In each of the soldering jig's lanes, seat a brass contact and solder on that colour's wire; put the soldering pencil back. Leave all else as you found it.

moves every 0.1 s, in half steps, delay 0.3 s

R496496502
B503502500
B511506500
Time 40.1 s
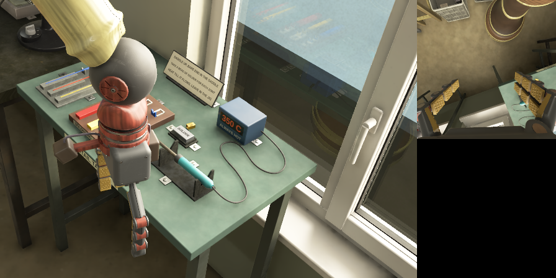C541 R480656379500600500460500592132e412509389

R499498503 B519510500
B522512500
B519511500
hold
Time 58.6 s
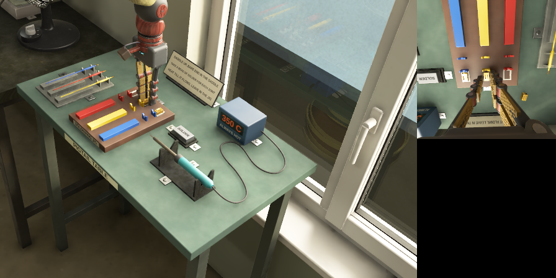C541 R477710535500600500432500573019e429564481

R494458529500504500511
R490466561500508500500
R486480585500512500500
R484490599500514500500
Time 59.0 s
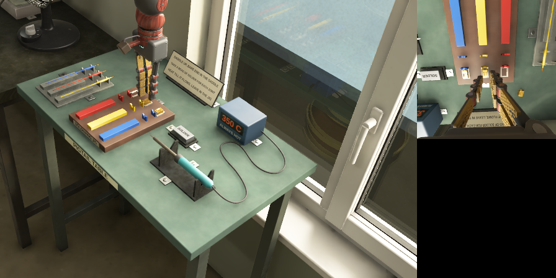C541 R477705537500600500433500574019e428561481

R485496601501514502500
R485500592503514501500
R488506575502512499500
R490510547502508499500
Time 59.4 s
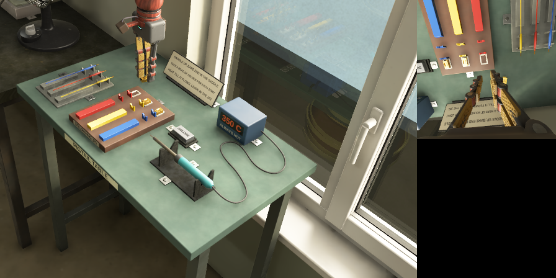C541 R475702555500600499439501579024e425566488

R494512523
R496506506
hold
R499494498502502499500
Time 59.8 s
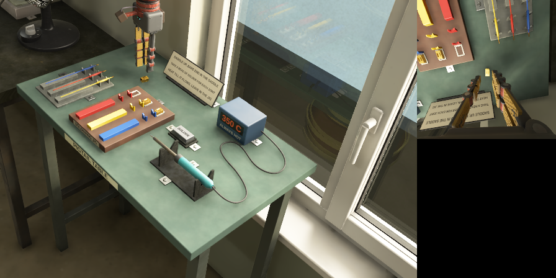C541 R473705569500600499445501584030e422578495

R498496496
hold
R498498496
R501504497
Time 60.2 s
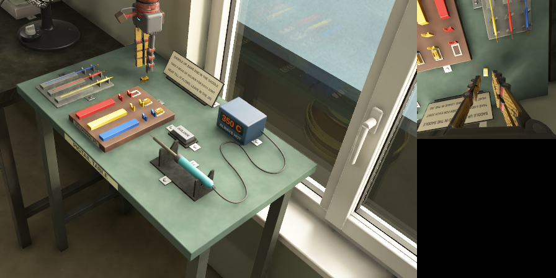C541 R472705570500600500446500584030e422579496

R503514496500498500492
R503530496
R503538496
R500534496
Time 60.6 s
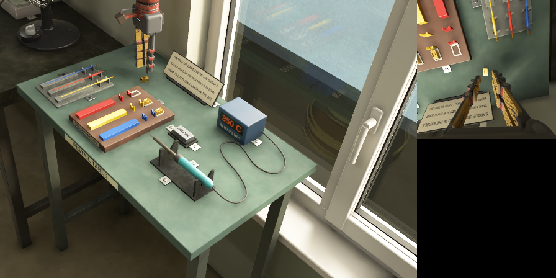C541 R473707570500600500446500584030e422580496

R500520496502500499500
R498506496
hold
hold
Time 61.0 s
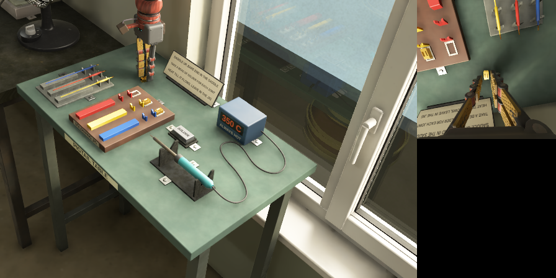C541 R473715570500600499445501584022e423587497

hold
R499496498500500500478
hold
hold
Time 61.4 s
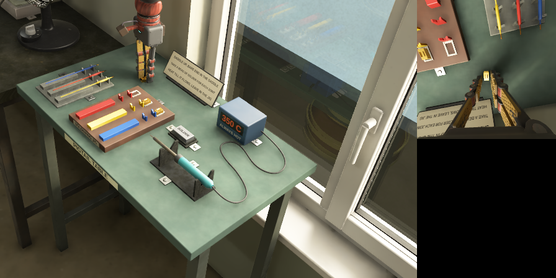C541 R473715570500600500445500584022e423588497

hold
hold
hold
hold
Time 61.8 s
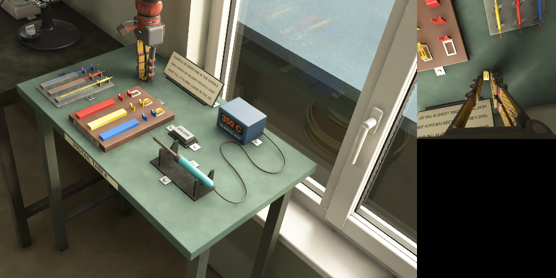C541 R474715570500600500445500584018e423588497

hold
hold
hold
R498484496
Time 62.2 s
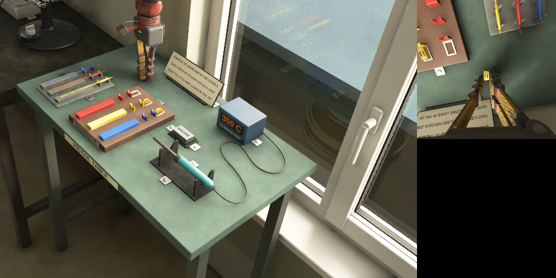C541 R474715570500600500445500584012e423588497

R497470495
R496450487502498499500
R493438472500496500500
R490442447500490500500
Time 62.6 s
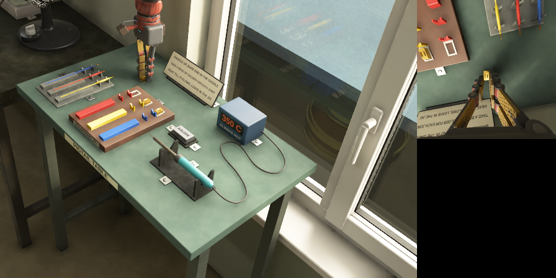C541 R473714570500600500445500584012e423588497

R484460423498486501500
R479482408498484501500
R480496410498484501500
R484508427498486501500
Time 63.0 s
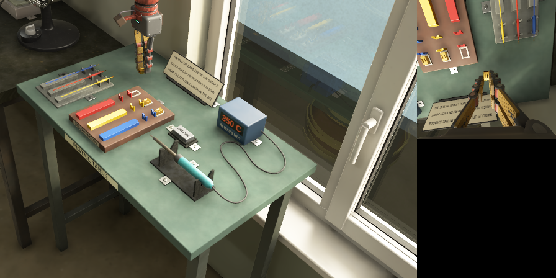C541 R472704563501600501441500581012e422573493

R490516453498490501500
R496520478
R497518490
R498508496
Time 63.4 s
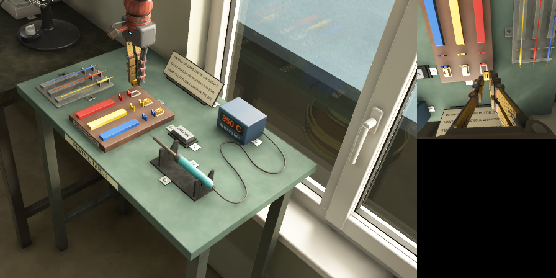C541 R469704547500600500433500574012e422561487

hold
hold
hold
R499496498
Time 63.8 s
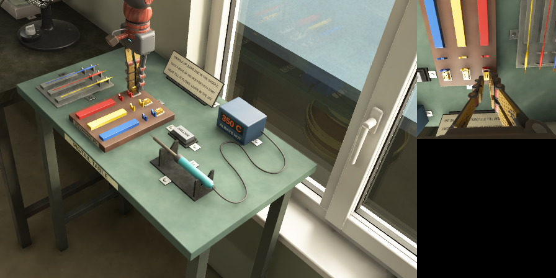C541 R468708545500600500432500573012e423563486

hold
R500496500
hold
hold
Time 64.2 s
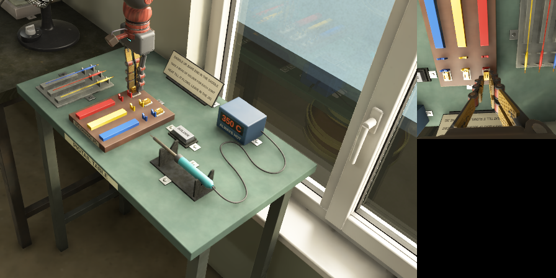C541 R468708545500600500432500573012e423563486

hold
R498500496
R498506496502498499500
R498508496
R498508496
R499506498
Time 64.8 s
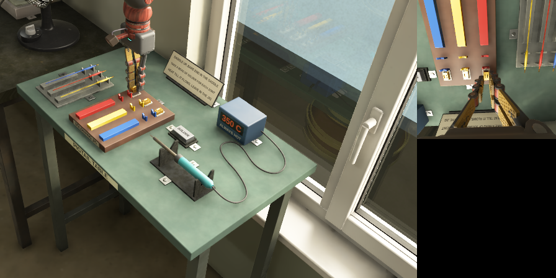C541 R468708545500600500432500573012e423563486

R499504498
R499500498
hold
hold
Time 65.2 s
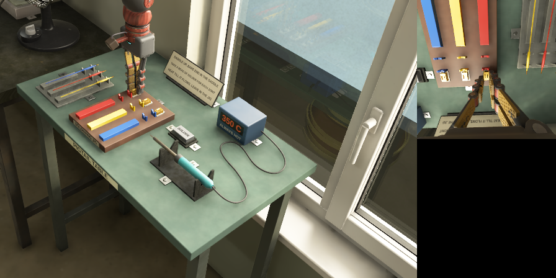C541 R468710545500600500431500573012e424565487

R499496498
hold
hold
hold
R498496496
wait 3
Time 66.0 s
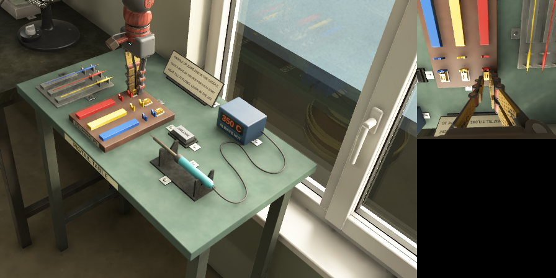C541 R468710545500600500431500573012e424565487

R498496496500500500510
R498496496500500500507
hold
R499496498
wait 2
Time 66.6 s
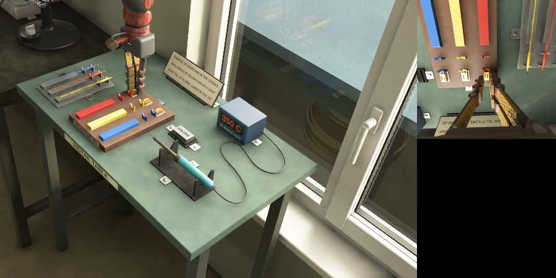C541 R468710545500600500431500573012e423565487

hold
hold
R499484498
R497474499501500502500
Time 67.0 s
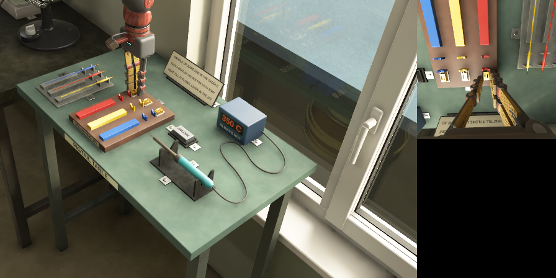C541 R468710545500600500431500573019e424565487

R489458501505500506500
R479454502512500512492
R467458510521500521500
R454474511529500528500
